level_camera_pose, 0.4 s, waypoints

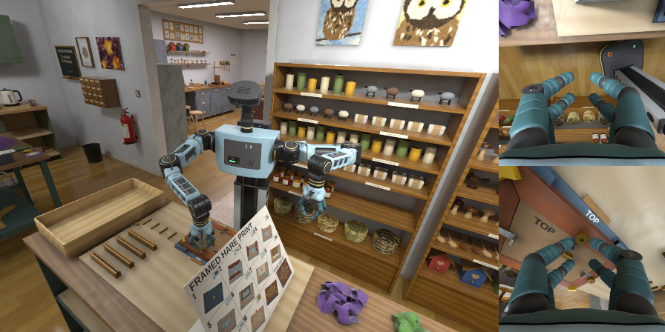R -171 713 752, -4 98 20, -98 0 -19, 21, tips 19 -19 131, 19 18 131, -19 19 131, -19 -19 131. L 276 575 793, 0 100 0, -82 0 58, 21, tips 18 19 131, 19 -19 131, -19 -19 131, -19 19 131. Base. Camera 787, 2 42 91, 100 -4 0
R457678438496598520402500481021t500500500i500500500m500500500r500500500 L569644448500600500418500558021t500500500i500500500m500500500r500500500 B500500500

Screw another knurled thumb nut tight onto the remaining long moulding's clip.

R454678435480598505475500403022r500501500
